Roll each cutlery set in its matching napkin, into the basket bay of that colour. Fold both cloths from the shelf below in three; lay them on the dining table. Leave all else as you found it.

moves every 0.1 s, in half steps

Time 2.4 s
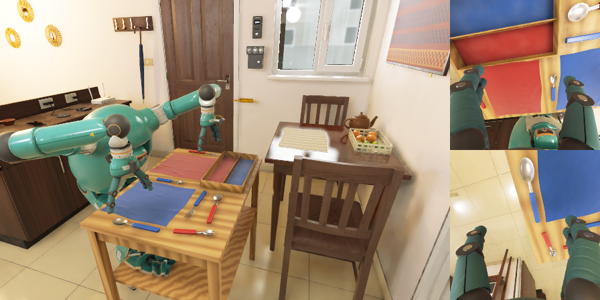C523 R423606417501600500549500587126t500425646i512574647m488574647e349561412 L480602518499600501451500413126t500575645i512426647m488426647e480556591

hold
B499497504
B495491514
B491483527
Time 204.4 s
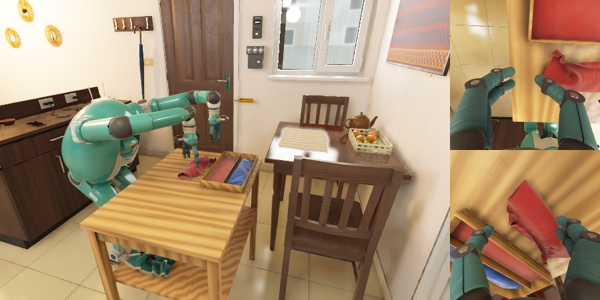C523 R457625526500600500445500584101t500440646i512557647m488558647e399569478 L484620582500600500469500405032t500525645i512476647m488476646e449573647

R499508512500480500500t500505500i500489500m500489500
R499506512500480500500t500506499i500489497m500489499
R499506512500480500500t500507499i500489494m500489495
R499508512500480500500t500508499i500494497m500495499
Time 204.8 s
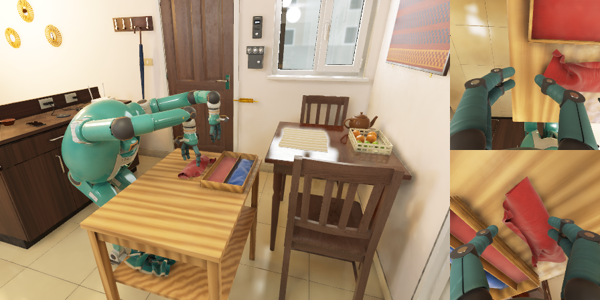C523 R457627529500600500433500574080t500447646i512543644m488545646e400570479 L484620582500600500469500405032t500525645i512476647m488476646e449573647

R499508510500480500500t500509499i500497497m500495496
R499508510500480500500t500509496m500498497
R499508512500480500500t500499501i500498499m500497499
R499508512500480500500t500503501i500496499m500496498
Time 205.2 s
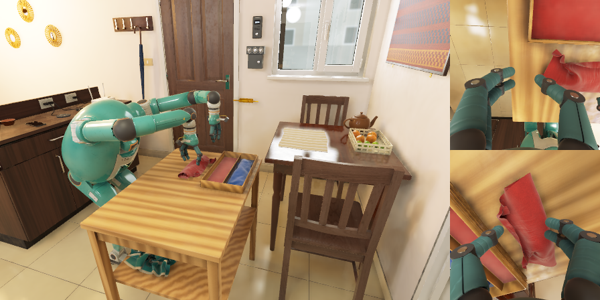C523 R456629531500600500422500563067t500456643i512540642m488540642e401571480 L484620582500600500469500405032t500525645i512476647m488476646e449573647

R499508512500480500500t500503499i500500501m500500501e502502504
R497508510500480500500t500509498i500498501m500498500e502500504
R497508510500480500500t500511497i500496500m500496500e502500504
R499508512502480500500t500510498i500494499m500494499
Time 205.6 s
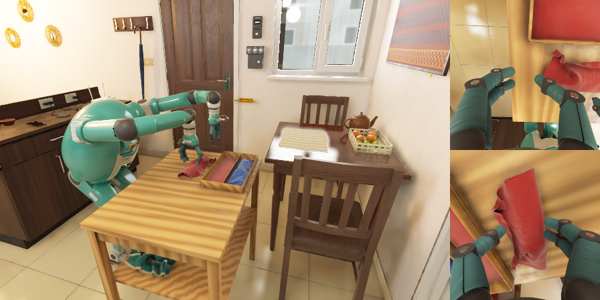C523 R456631534500600500413500550059t500462643i512537642m488538642e402572481 L484620582500600500469500405032t500525645i512476647m488476646e449572647

R499508512502480500500t500497499i500502500m500502500
R499508512500480500500t500494498i500505500m500505499
R499506510500480500500
R499506508500484500500
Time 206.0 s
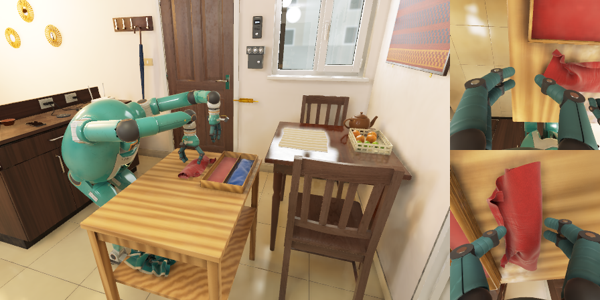C523 R456632536500600500407500536062t500460641i512539642m488539641e403573482 L484620582500600500469500405032t500525645i512476647m488476646e449572647

R498506504500490500500m500501500
R500502504500494500500
R500500502
hold
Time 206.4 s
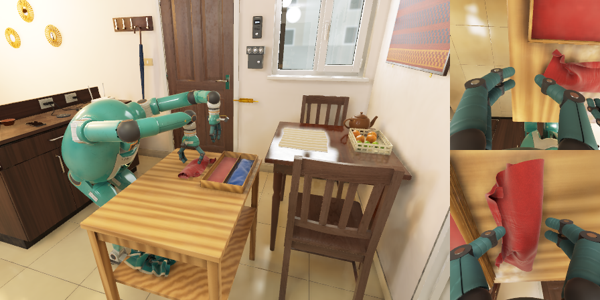C523 R455633537500600500405500531063t500460640i512540642m488540641e403574483 L484620582500600500469500405032t500525645i512476647m488476646e449572647

hold
R500506500
R498512500500498500500
R498524498
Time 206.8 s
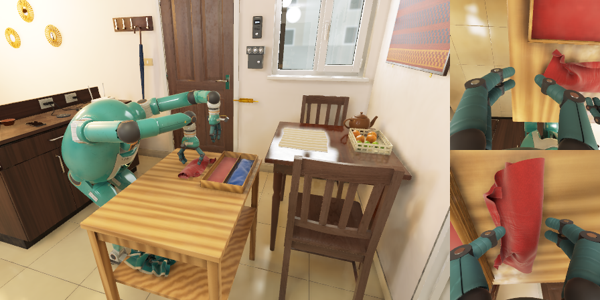C523 R455634537500600500405500530063t500460640i512540642m488540641e403574483 L484620582500600500469500405032t500525645i512476647m488476646e449572647

R496530498
R496526500500498500500
R498516500
R500508500
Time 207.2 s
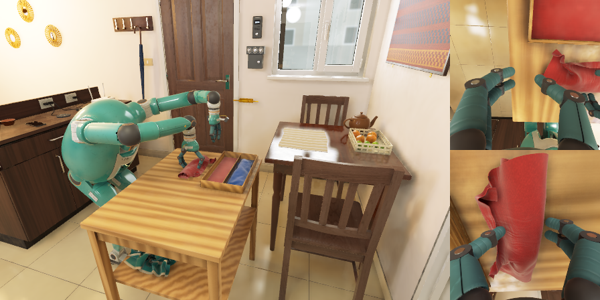C523 R455640537500600500404500529063t500459640i512540642m488540641e404577482 L484620582500600500469500405032t500525645i512476647m488476646e449572647

hold
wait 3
R500502500
R500504500
R500506500
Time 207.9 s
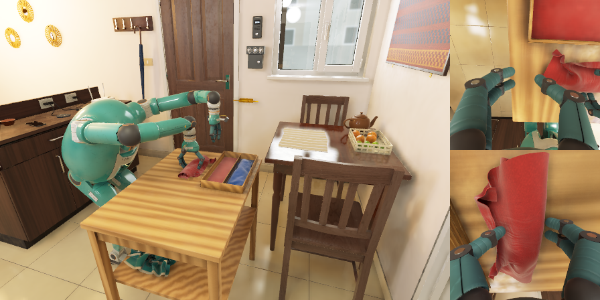C523 R455640537500600500404500529063t500459640i512540642m488540641e404578482 L484620582500600500469500405032t500525645i512476647m488476646e449572647

R498508500
R498512500
R500512500
R500510500e500498500
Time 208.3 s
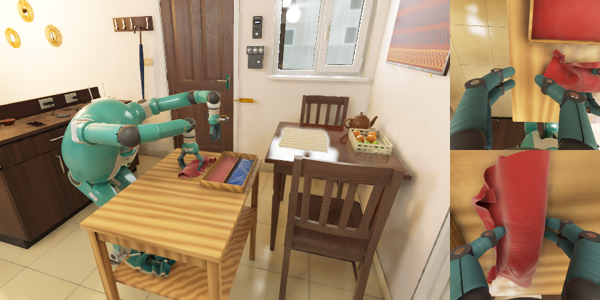C523 R454642537500600500404500529063t500460640i512540642m488540641e404579482 L484620582500600500469500405032t500525645i512476647m488476646e449572647

R500500500t500499500
hold
hold
hold
hold
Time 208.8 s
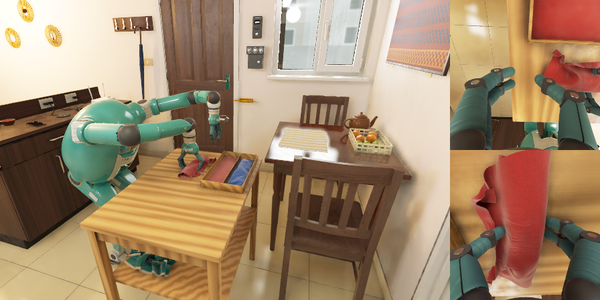C523 R454642537500600500404500529064t500459640i512540642m488540641e404578482 L484620582500600500469500405032t500525645i512476647m488476646e449573647

hold
Rt500501499i500497497m500497497
R500502500t500505493i500495493m500495493
R500506500
R500506500i500496493m500496493
R500508500i500496495m500496495
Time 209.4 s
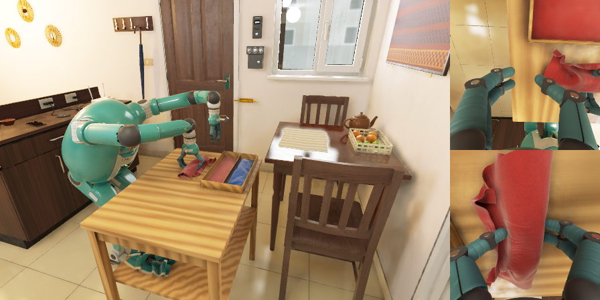C523 R455643537500600500404500529052t500464633i512534634m488534633e404578482 L484620582500600500469500405032t500525645i512476647m488476646e449573647

R500508500i500497496
R500508500t500501498
R500508500t500503497
R500504500498500500500t500502501i500498499m500499499
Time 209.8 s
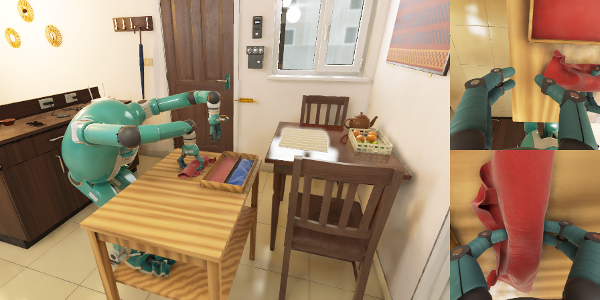C523 R455645537500600500404500529048t500466630i512532631m488531631e404579482 L484620582500600500469500405032t500525645i512476647m488476646e449573647

Rt500504501i500495499m500495499
Rt500505500i500494498m500494498
R500502500i500495499m500495499
Rt500502498
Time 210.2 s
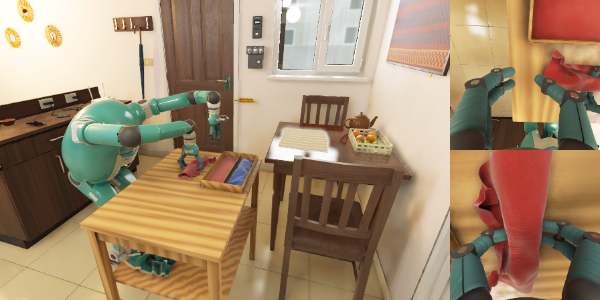C523 R455645537500600499404500529041t500469631i512529630m488527629e404579482 L484620582500600500469500405032t500525645i512476647m488476646e449573647

R500502500t500501498i500498500m500500501
Rt500500499
Rt500502499i500497501m500499501
Rt500501499
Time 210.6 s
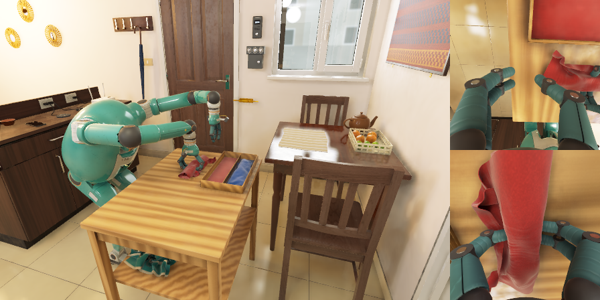C523 R455645537500600499404500529042t500469630i512528631m488526630e404579482 L484620582500600500469500405032t500525645i512476647m488476646e449573647

Rt500502499i500497500m500498500
Rt500504499i500495499m500496499
R500502500t500507498i500493498m500495498
Rt500508497i500492497m500494498
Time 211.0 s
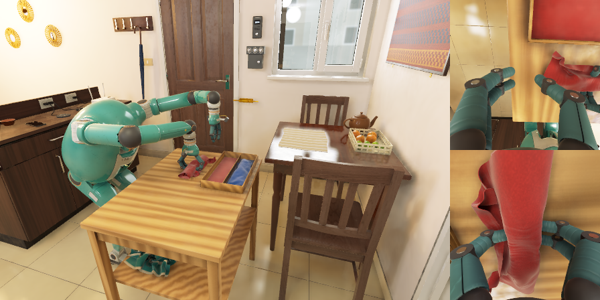C523 R455645537500600499404500529040t500469630i512528631m488524630e404579482 L484620582500600500469500405032t500525645i512476647m488476646e449573647

R500504500
hold
Rt500507498i500492498m500497499
hold
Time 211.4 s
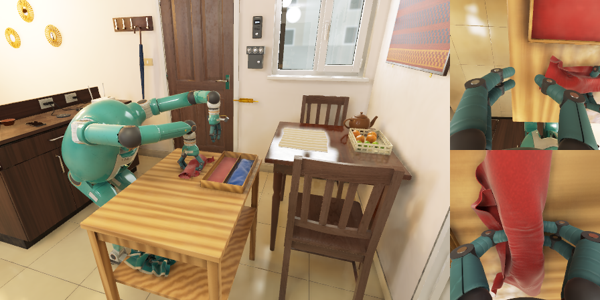C523 R455645537500600499404500529037t500471629i512527630m488522629e404580482 L484620582500600500469500405032t500525645i512476647m488476646e449573647

R500502500m500497499
Rt500507498i500491498
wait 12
R500496500
R500490500
R500486500t500508498
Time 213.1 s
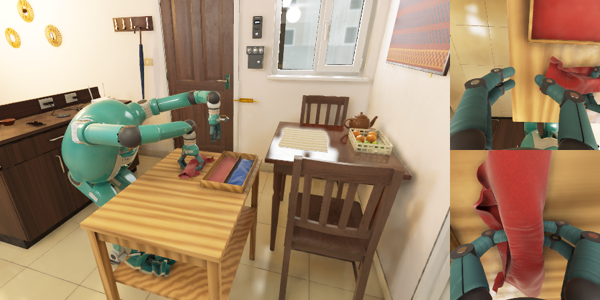C523 R455645537500600499404500529036t500471629i512527631m488521629e404579482 L484620582500600500469500405032t500525645i512476647m488476646e449573647

R500484500
R500484500m500497499
R500486500
R500486500
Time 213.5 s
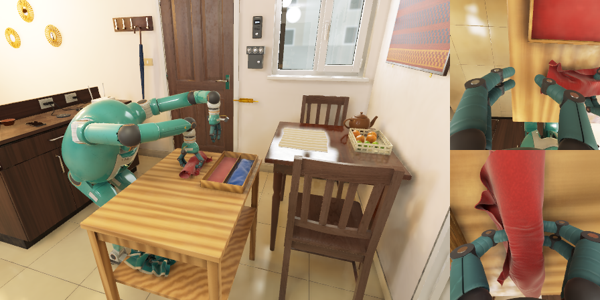C523 R454641537500600499404500529036t500471630i512527631m488521629e404578482 L484620582500600500469500405032t500525645i512476647m488476646e449573647

R500484500
R500484500
R500486500
R500486500
